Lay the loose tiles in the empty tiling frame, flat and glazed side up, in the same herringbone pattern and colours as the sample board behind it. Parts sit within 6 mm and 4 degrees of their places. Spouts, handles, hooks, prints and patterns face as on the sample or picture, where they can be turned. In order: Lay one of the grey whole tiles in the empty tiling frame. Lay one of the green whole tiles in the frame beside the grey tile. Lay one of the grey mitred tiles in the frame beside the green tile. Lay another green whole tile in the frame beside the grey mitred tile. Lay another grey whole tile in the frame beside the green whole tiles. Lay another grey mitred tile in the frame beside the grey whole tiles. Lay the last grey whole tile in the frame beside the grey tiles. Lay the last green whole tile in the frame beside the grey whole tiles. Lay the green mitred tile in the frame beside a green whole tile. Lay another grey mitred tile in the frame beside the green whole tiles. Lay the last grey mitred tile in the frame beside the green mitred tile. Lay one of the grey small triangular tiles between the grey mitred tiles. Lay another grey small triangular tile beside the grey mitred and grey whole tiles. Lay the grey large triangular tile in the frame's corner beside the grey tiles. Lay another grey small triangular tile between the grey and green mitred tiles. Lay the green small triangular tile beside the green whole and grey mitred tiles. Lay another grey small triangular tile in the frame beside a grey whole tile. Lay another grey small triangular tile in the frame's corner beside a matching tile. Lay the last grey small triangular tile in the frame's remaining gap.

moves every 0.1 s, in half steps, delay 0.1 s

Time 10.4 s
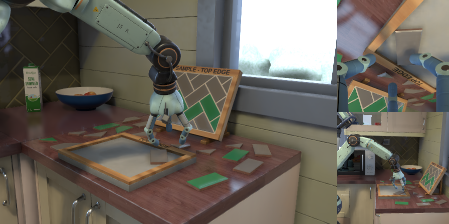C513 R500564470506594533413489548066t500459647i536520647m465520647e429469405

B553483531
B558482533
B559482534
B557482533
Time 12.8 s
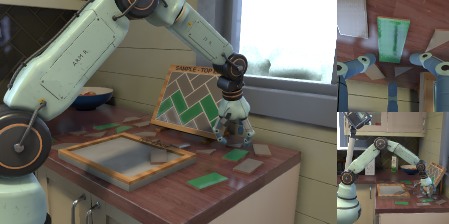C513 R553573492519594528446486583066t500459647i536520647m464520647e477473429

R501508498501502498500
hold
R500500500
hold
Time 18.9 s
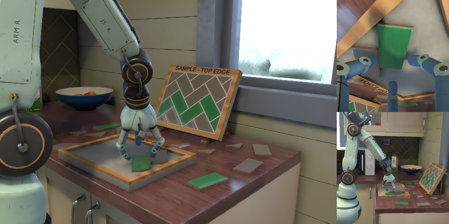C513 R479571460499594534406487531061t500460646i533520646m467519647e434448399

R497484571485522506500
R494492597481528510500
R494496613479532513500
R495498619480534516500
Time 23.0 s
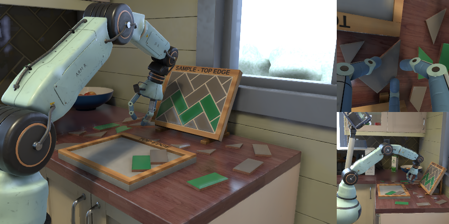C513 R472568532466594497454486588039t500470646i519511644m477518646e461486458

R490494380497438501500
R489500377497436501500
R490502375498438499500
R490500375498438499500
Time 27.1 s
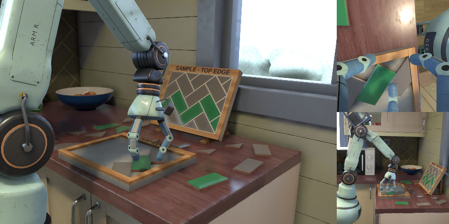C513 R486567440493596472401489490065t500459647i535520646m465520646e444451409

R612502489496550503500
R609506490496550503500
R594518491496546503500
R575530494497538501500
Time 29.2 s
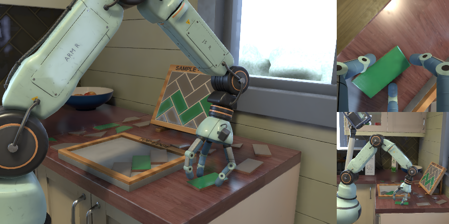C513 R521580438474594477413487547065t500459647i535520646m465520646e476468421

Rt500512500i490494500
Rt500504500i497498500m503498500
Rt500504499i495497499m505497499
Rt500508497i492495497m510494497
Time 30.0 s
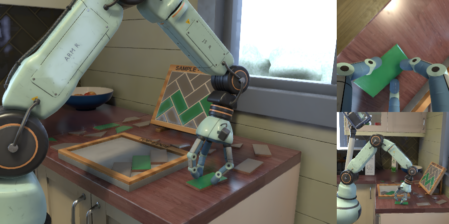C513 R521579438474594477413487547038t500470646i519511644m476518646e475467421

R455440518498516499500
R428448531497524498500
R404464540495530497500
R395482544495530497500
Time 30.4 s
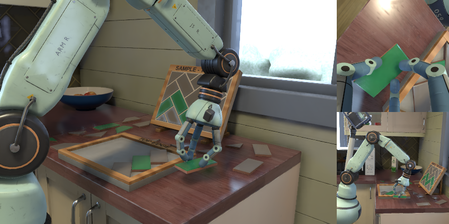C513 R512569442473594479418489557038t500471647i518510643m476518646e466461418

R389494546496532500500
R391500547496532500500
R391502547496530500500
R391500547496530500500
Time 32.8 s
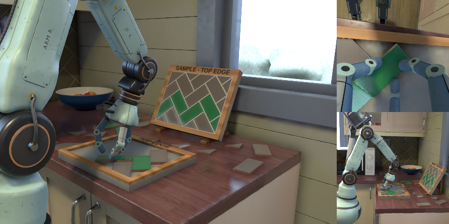C513 R458574463467593486459499591037t500471647i518510643m476519646e447454417

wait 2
Rt500502499i504503502m502495499
R500496500t500494500i512507503m495499500
R500492500t500489500i517510503m489502501
R501488498t500489500m488503501
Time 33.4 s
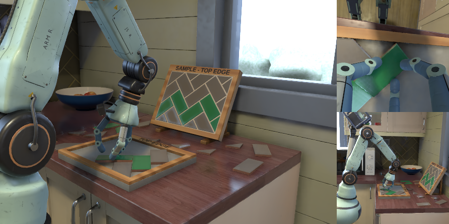C513 R458574463467593486459499591041t500470646i521513645m476518646e447454417

R505482498499498502500m492503500
R518476501500496500500i504502500
R550480501502486501500
R583486499504476500500
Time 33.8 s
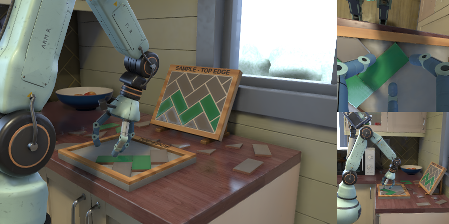C513 R460570463467593486458499591065t500459646i535520647m465520646e446453416

R610494500504470500500
R628498501504466500500
R633500499503462502500
R636500498504462500500
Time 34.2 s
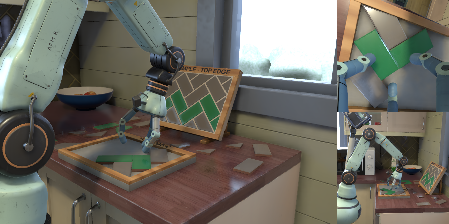C513 R481568463469593483440495580066t500459646i535520647m465520646e454457421

R633500499504464500500
R635500500504462500500
R633500499504462500500
R633502499503464502500
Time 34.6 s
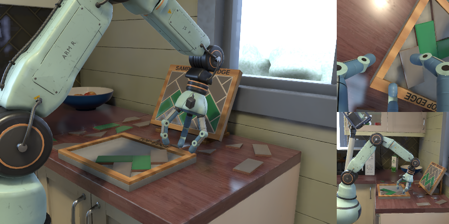C513 R511568463473594478421491560066t500459646i535520647m465520646e469467428

R636502498503462502500
R631504500503464502500
R615514500502466501500
R597528499502470501500
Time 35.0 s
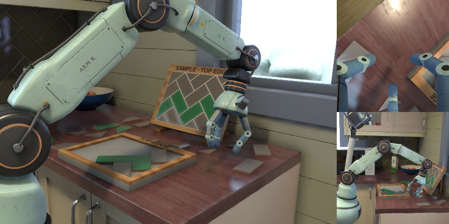C513 R539568463476594474408487537066t500459646i535520647m465520646e485482433

R561532502503482499500
R531530501501492498500
R509518500
hold
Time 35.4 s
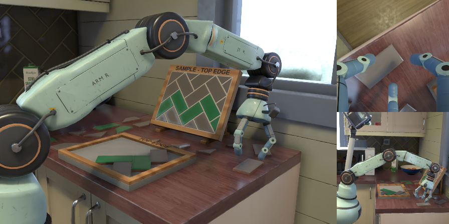C513 R554574463480594472404486523066t500459646i535520647m465520646e495495435

hold
hold
R501508503500498500500
R501516503
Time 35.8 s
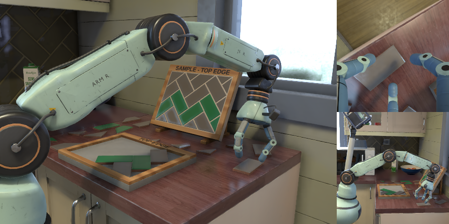C513 R554575463480594472404486523066t500459646i535520647m465520646e495495435

R502522501
R500522500
R500518500
R500512500
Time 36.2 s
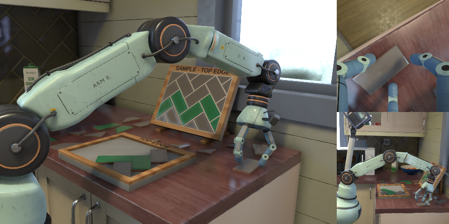C513 R554579463480594471403486522066t500459646i535520647m465520646e495497436

R500506500
hold
hold
Rt500512500i490494500m510494500
hold
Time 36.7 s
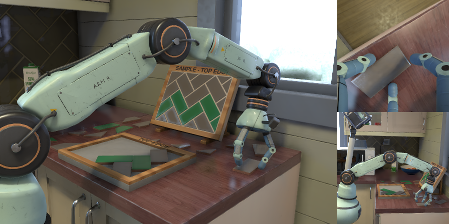C513 R554581463480594471403486522066t500459646i535520647m465520646e496497436

Rt500512500i490494500m510494500
Rt500499499i499500499m500500499
Rt500506498i493496498m507495498
Rt500508498i491495497m510493497
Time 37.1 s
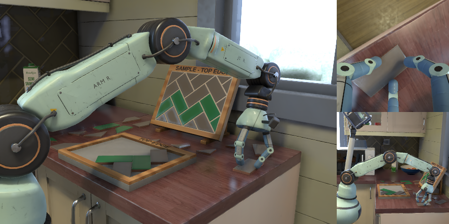C513 R554580463480594471403486522046t500469647i526515646m473517647e495497436

R500494500
R497482501t500508498
R483462502501506498500
R462444506499516497500
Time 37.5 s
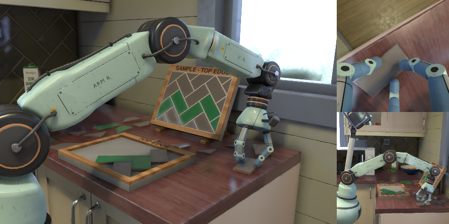C513 R554579463480594471403486522038t500470647i518510644m476518646e495496436

R431440512497524496500
R403454517497532498500
R386472519497536498500
R379488519497536498500
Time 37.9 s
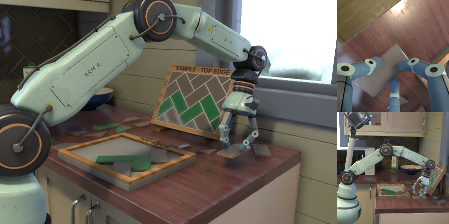C513 R540568465478594474408489538037t500470646i517510644m476518646e485483434

R374498521497538498500
R376500520496538500500
R376500520496538500500
R376500520496538500500
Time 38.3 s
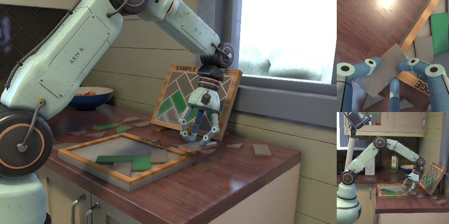C513 R514566470474594478422493562037t500470646i517510644m476518646e471470431

R374500521496538500500
R378500521496536500500
R383502521497536501500
R398502518497532501500
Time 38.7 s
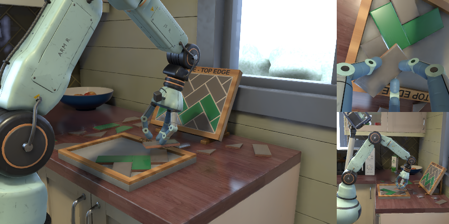C513 R487566474470594482442496581037t500470646i517510644m476518646e459461427

R421506513496524503500
R452514508499514502500
R479514504499508502500
hold
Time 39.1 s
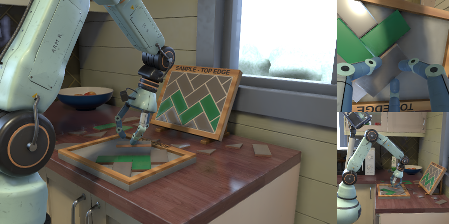C513 R469568476467593486457498590037t500470646i517510644m476518646e452458425

R499502502
hold
hold
R502506501
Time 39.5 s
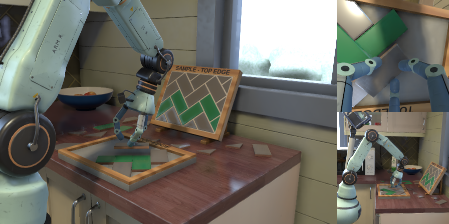C513 R468569477466593486458498591037t500470646i517510644m476518646e453458425

R502512501
R502516501
R500518500
R500516500
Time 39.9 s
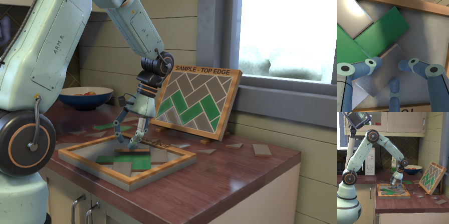C513 R469572477466593486458498591037t500470646i517510644m476518646e453459427

R500514500
R504508497501502498500
R509502496
hold
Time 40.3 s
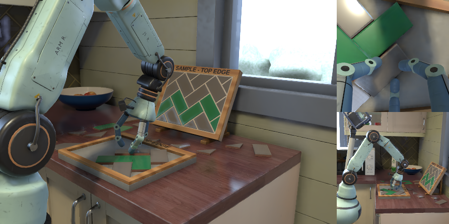C513 R469574477466593487459498591037t500470646i517510644m476518646e454460428

hold
hold
R500498500t500506498i502501500m505493497
R500496500t500499499i508505502m499497499
R500492500t500491500i516509503m491501500
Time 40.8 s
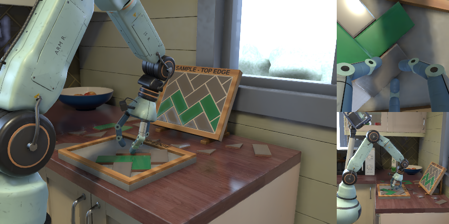C513 R470574476466593487459498591037t500470646i518510644m476518646e454460428

R498488499t500489500i517509502m489503500
R495482502m489504501
R484478507502500497500i506504500m494502500
R458480522509502489500
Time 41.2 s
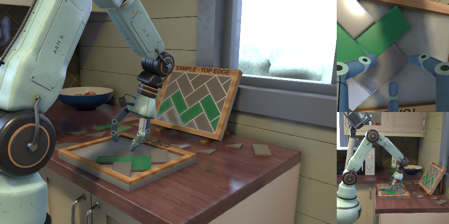C513 R469571477467593487459498591063t500460646i534519646m466520647e453459426

R429484536514504478500
R406490548518506471500
R394496555519506470500
R390500557520506468500
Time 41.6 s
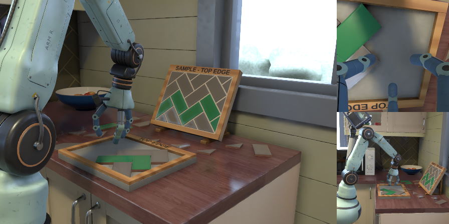C513 R453568485483599498461495592066t500459646i535521646m464520646e445454420

R386500560521506466500
R384500559520506468500
R388504557520506468500
R400514552520506472500
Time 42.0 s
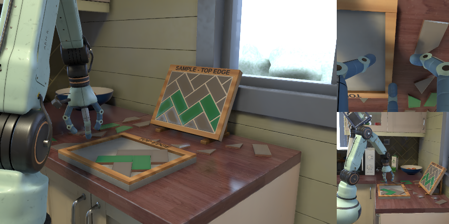C513 R429568498509599513463491593066t500459646i535521646m464520646e437453420

R418524544518504476500
R448528528512502484500
R476526514506502494500
R494516503
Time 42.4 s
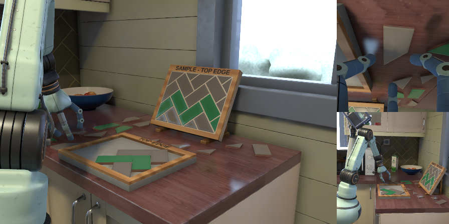C513 R414573506525594523463487592066t500459646i535521646m464520646e427457430

hold
R501500498500500500500
hold
hold
R501508503
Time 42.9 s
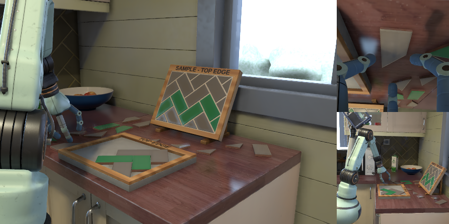C513 R414575506525594523464487592066t500459646i535521646m464520646e427457432

R499514502
R499520502
R500522500
R500518500
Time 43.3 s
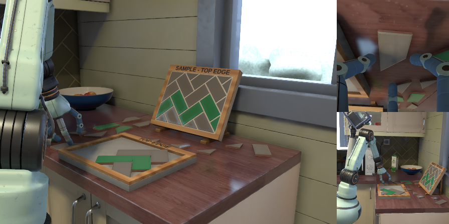C513 R414578506525594523464487592066t500459646i535521646m464520646e426458434

R500512500
hold
hold
hold
